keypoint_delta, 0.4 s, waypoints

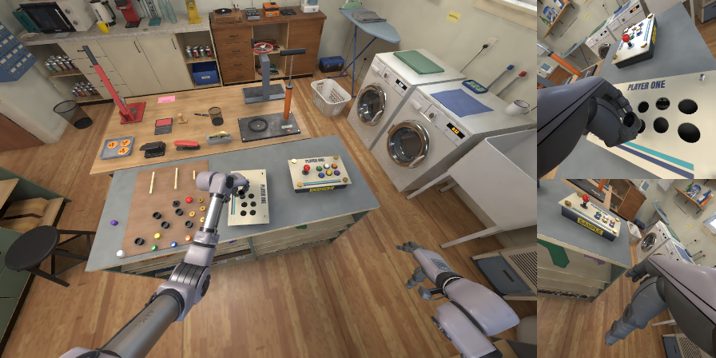R 459 661 81, 0 100 0, 20 0 98, 96, tips 15 -12 123, 26 105 124, 5 106 125, -16 106 122, -40 102 103. L -130 751 408, 0 100 0, -73 0 -68, 26, tips 15 -26 124, 22 -67 125, 5 -67 125, -12 -43 56, -28 -40 50. Base. Head 11 57. Camera 855, 0 84 54, 100 0 0

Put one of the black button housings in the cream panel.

R500500500 L501510501510500510489500490t502479494i499512497m500510496r500500500l500501500 B500500500 E499500
